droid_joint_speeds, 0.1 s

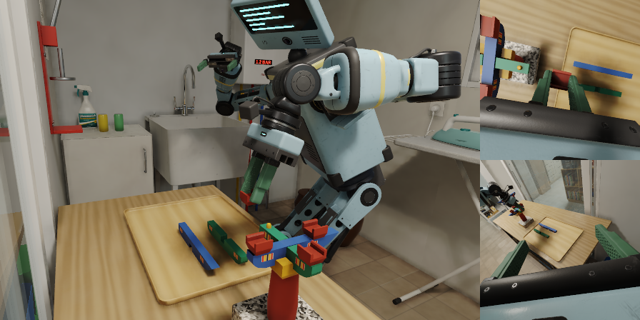R joints 92 35 -26 134 -101 74 24, 421 -56 1193, 41 85 -33, 90 -44 -4, 110. L joints 79 107 -55 101 -86 64 18, 399 650 969, 36 12 -93, 33 -94 0, 28. Torso joints 391. Base. Camera 507 1177 1179, -15 -95 -27, -99 15 4

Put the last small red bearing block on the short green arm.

[0.00, 0.00, 0.00, 0.00, 0.00, 0.00, 0.00, 0.00, 0.06, 0.20, -0.23, -0.35, 0.35, -0.12, -0.62, 1.00, 0.000, 0.000, 0.000, 0.00]
